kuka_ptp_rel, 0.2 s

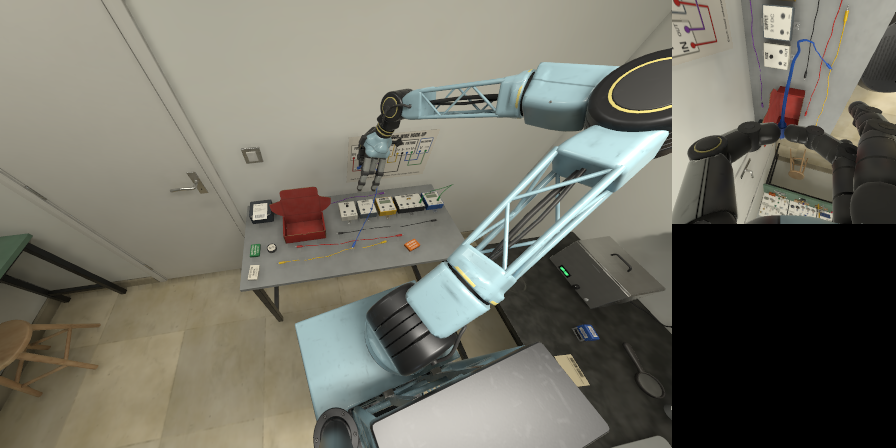R joints 80 47 80 114 138 -49 24, 649 -159 442, 24 23 -94, -97 14 -21, 4, tips 0 -17 159, 30 93 177, 0 10 161, -30 94 177. Torso joints 683. Camera 10 179 1026, 56 -20 -80, -33 -94 0

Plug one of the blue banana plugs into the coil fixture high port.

PTP_REL {A1 1.71, A2 1.19, A3 -2.64, A4 -0.36, A5 -1.97, A6 1.63, A7 -2.39}
GRIP(0.0)
